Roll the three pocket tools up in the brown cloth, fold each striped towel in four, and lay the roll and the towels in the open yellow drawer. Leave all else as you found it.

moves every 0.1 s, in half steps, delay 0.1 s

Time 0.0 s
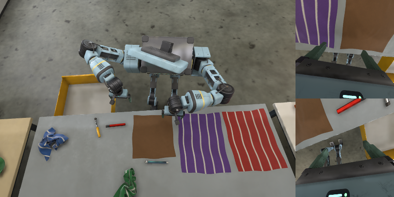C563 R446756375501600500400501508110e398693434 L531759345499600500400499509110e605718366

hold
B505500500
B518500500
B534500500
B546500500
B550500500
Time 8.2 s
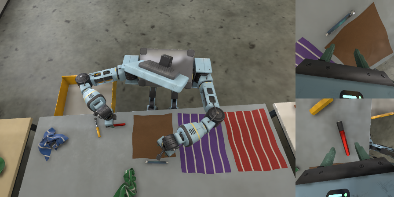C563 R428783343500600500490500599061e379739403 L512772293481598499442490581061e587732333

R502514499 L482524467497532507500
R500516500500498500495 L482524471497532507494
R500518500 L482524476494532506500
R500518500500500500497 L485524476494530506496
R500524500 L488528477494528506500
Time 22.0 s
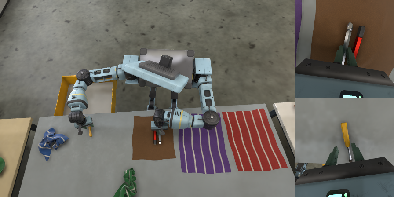C563 R381790337500600500406500466041e377742415 L510798327501596471400500498013e586740332

R500506500 L500500500500500500508
R500510500
R500512500 L500496500
R500512500 L500490500
R500514500 L501484502
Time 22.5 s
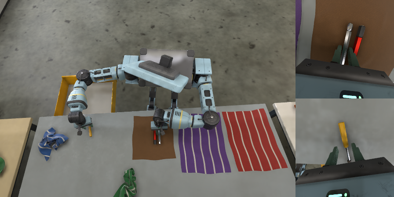C563 R381792337500600500406500466041e377742415 L510797327501596471400500498021e586740332

R500516500 L500478504
R500516500 L500474504
R500516500 L500472504
R500516500 L500472504
R501514502 L500474504
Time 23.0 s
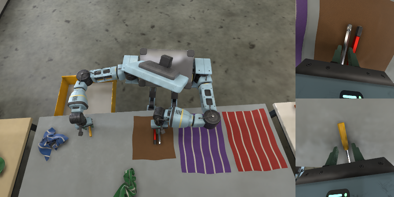C563 R381797337500600500406500466041e377743415 L510791328501596471400500498021e586736333

R500512500 L500478504
R500510500 L499484503
L498492501
hold
hold
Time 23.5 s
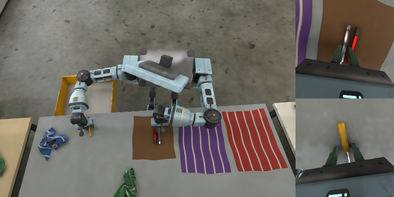C563 R381799337500600500406500466041e377744415 L510786329501596471400500498021e586735333

hold
R500500500500500500486
hold
hold
hold
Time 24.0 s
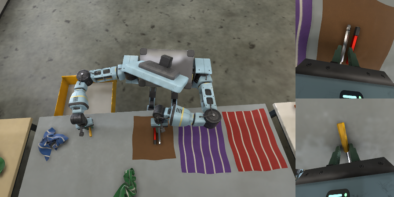C563 R381799337500600500406500466027e377744415 L510786329501596471400500498021e586735333

R500500500500500500486
hold
hold
hold
R501500497500500500491
R501500497500500500491
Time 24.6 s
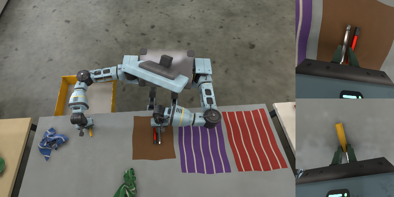C563 R381799337500600500406500466016e377744415 L510787329501596471400500498021e586735333

R500500500500500500492
hold
R500500500
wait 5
R502482499 L509492492500500500505
R504462500 L519486481500500500508
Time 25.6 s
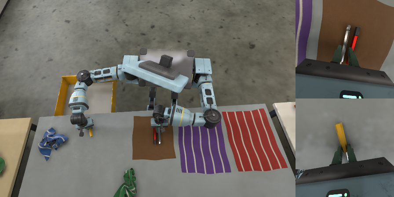C563 R381799337500600500406500466016e377743415 L510786329501596471400500498021e587734333

R509450499 L528482473e533484503
R511450498 L533484470500498500510
R515462498500504500500 L535490469503498501500
R524476497500506500500 L536496470508500502512
R540484496500506500500 L539500468512500500500
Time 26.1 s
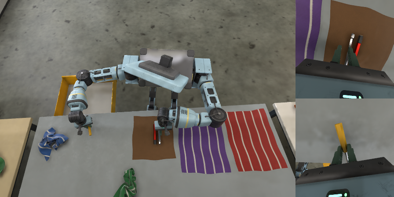C563 R384787336500600500405500467016e377742414 L518783321501596472400500497033e596733334

R555484494500506500500 L545500467512500500500
R572486490500506500500 L549502465512500500500
R584488490500506500500 L549502465512500500503
R592490489502506499500e507492465 L550502466512500500500
R599492488501506497500e509486459 L548500467512500500500
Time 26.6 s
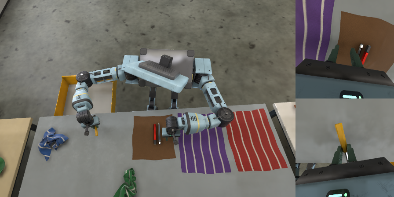C563 R402784335499600500404499473016e378741407 L531783312501599483400500498036e607735336

R605492486499506498500 L546500469513500501500
R609492489500506500500 L543500471513500501500
R609494489500506500500 L538502474512500500500
R606496488502506499500 L532502480512500500504
R600498489502506499500 L524500485510500501500
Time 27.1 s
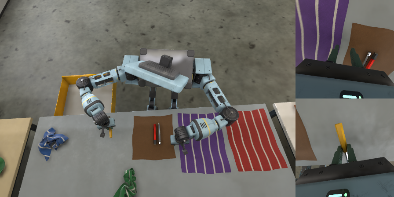C563 R430782332499600500402499478016e384739391 L542783304500600495400500498036e613737337

R597498489500506500500e533492437 L516500488509500499500
R594498488499506498500e539488438 L511500491e500496500
R596500487499506498500e544490435 L507500493e501492502
R603502487500506500500e556492427 L506502494
R609502489500506500500e563492427 L504504495
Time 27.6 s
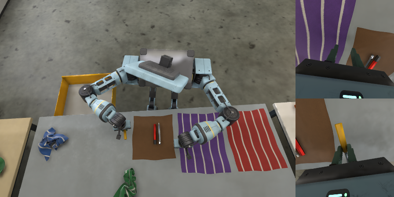C563 R457782329500600500401500484016e395737373 L546783301500600500400500498040e613737337

R610502488500506500500 L504506495
R612502486499506498500 L504502495
R609508489500506500500 L505510497
R605504486500506500500e579494446 L504504495
R594504488499506498500e580492455 L502504496
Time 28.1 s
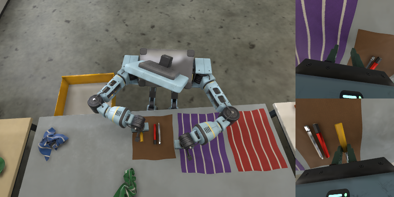C563 R486783327499600500401499490016e417736355 L547784300500600500400500498040e614738338

R584504490499506498500e572494464 L502502499
R570504491499506498500 L499502498
R555510494500506500500 L502508499
R537506495500506500500
R519506497500504500500
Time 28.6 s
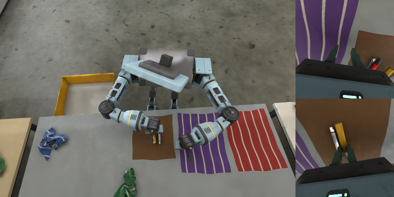C563 R506785325500600500400500496016e432735348 L547786299500600500400500498040e614738338

R507508500
R500512500
R500514500
R500512500
R500510500
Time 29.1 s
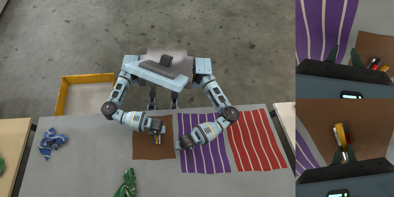C563 R507787324500600500400500497016e433737348 L547785299500600500400500498040e614738338

R500508500
R500506500
hold
hold
hold
